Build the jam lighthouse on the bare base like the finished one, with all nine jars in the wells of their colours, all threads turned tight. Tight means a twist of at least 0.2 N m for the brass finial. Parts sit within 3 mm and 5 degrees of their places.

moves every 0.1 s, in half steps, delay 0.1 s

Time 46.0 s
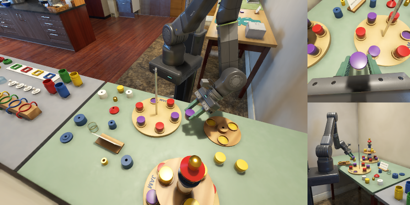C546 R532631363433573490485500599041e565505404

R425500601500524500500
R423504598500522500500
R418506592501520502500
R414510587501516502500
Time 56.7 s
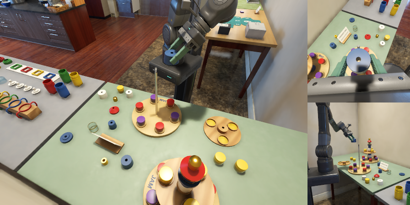C546 R516572377433573490485500599057e538476455

hold
hold
hold
R496500500
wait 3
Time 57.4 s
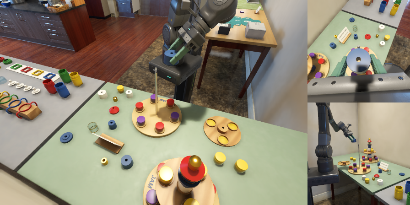C546 R516572377433573490485500599057e538476455

R482500500
R465500497
R450502493
R444504494
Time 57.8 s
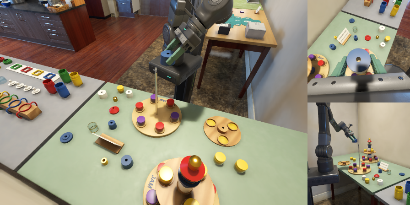C546 R509572376433573490486500599057e537476455

R448508494
R460510495
R477516498
R489518501
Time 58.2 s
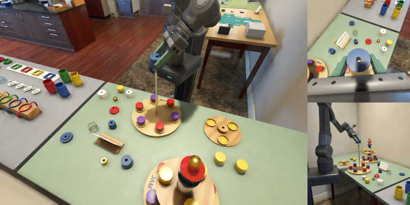C546 R501575375433573490486500599057e536477452

R496516502
R498514501
hold
R501502502
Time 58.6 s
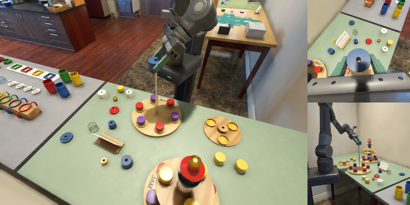C546 R500578375433573490485500599057e536477450

hold
hold
R498522501
R498550501
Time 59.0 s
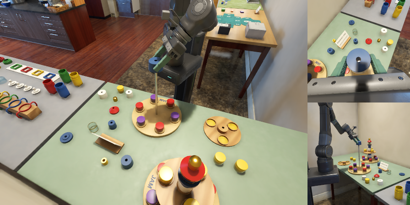C546 R500580375433573490486500599057e536477449

R500574500
R500590500
R498598501
R498600501
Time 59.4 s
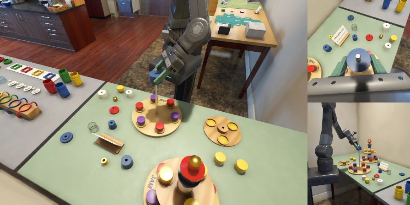C546 R500601375432573490486500599057e539482433

R499600503
R501600502
R501600502
R499600503
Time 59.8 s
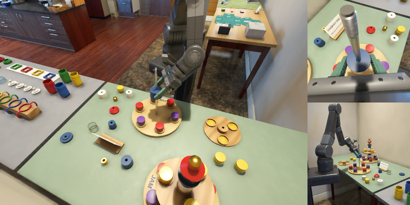C546 R500620375432573490486500599057e541493412

R498596501
R498592501
R499578503
R499562503
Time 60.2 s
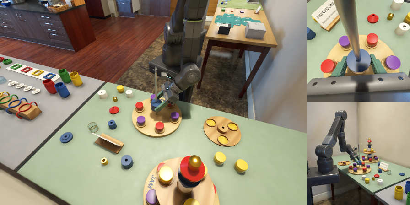C546 R500642375433573490485500599056e540508394

R499544503
R500534500
R501526502
R501520502
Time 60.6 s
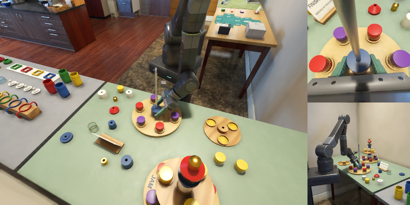C546 R500649375433573490486500599056e539515387

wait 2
R499498503
hold
R499500503500500500513
hold
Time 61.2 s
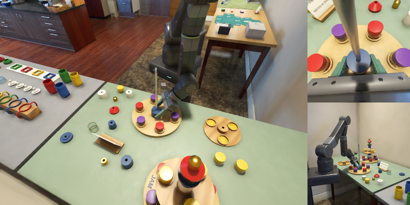C546 R500650375433573490485500599056e538517386

hold
hold
R501496502
R513484503
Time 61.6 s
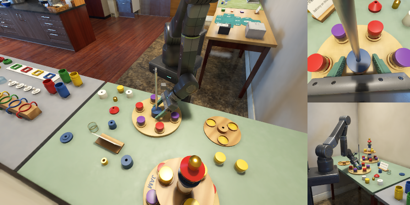C546 R500650375433573490485500599069e538516386

R525470506
R535450507
R535432507498502501500
R525406506498508501500
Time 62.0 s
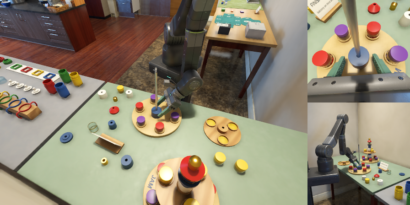C546 R506642375433573490485500599069e546507395

R513386505500510500500
R505378502500512500500
R501376502501514502500
R495376503501516502500
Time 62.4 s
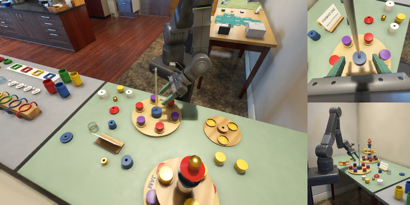C546 R509618376432573495493501600069e547490418

R488378504500516500500
R473380504500518500500
R453388505501518502500
R424414508501518502500
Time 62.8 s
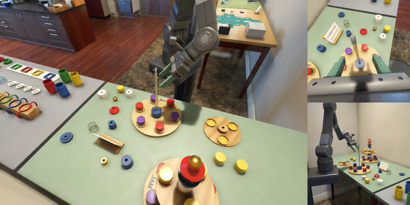C546 R505592376433574503505500600069e540481437

R396444511501518502500
R381474516501520502500
R376498521499520503500
R379518531499518503500
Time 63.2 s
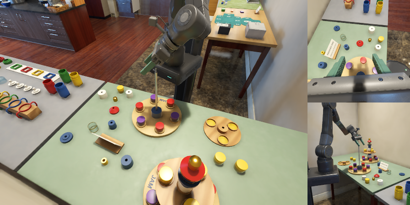C546 R481583380434574514520500598069e531480439

R384530541501518502500
R392540553501518502500
R396544560500518504500
R399542567499518503500
